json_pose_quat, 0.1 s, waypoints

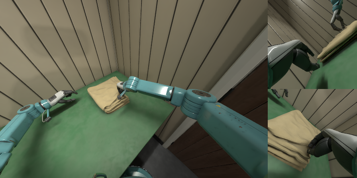R 590 88 76, 12 7 -99, 82 56 14, 5, tips 15 37 124, 21 57 125, 4 57 125. L 566 424 74, 61 -43 -67, -50 45 -74, 21, tips 15 -22 125, 15 -71 125, 6 -44 74. Base. Head 0 45. Camera 150 0 563, 71 0 -71, 0 -100 0
{"right": {"position": [0.590, 0.088, 0.076], "rotation": [0.037, 0.464, 0.883, 0.059], "gripper": 0.005, "thumb": [0.015, 0.037, 0.124], "index": [0.021, 0.057, 0.125], "middle": [0.004, 0.057, 0.125]}, "left": {"position": [0.566, 0.424, 0.074], "rotation": [0.202, -0.386, 0.828, -0.354], "gripper": 0.021, "thumb": [0.015, -0.022, 0.125], "index": [0.015, -0.071, 0.125], "middle": [0.006, -0.044, 0.074]}, "base": [0.000, 0.000, 0.000], "head": [-0.002, 0.786]}

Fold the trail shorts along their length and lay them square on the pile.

{"right": {"position": [0.590, 0.086, 0.060], "rotation": [0.038, 0.464, 0.883, 0.061]}, "left": {"position": [0.566, 0.424, 0.075], "thumb": [0.016, -0.022, 0.125], "index": [0.015, -0.072, 0.125]}, "base": [0.001, 0.000, 0.000], "head": [-0.004, 0.786]}
